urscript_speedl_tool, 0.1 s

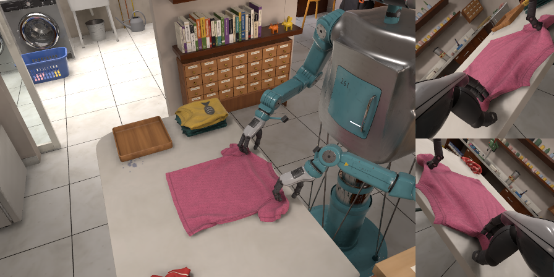R 120 877 1048, -7 100 -7, -82 -10 -57, 38, tips 15 21 125, 21 73 125, 4 73 125. L 219 876 781, -9 100 0, 99 9 11, 37, tips 15 -21 124, 21 -73 125, 4 -73 125. Base. Camera 899, -4 61 79, 100 7 0

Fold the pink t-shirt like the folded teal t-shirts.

speedl(in_tool([0.007, -0.048, -0.008, 0.14, 0.05, -0.08]), a=5) # right
rq_move(146) # right
set_thumb([0.000, 0.000, 0.000]) # right
set_index([0.000, 0.000, 0.000]) # right
set_middle([0.000, 0.000, 0.000]) # right
speedl(in_tool([0.006, 0.047, -0.008, -0.09, 0.08, 0.06]), a=5) # left
rq_move(147) # left
set_thumb([0.000, 0.000, 0.000]) # left
set_index([0.000, 0.000, 0.000]) # left
set_middle([0.000, 0.000, 0.000]) # left
set_base([0.000, 0.000, 0.00])
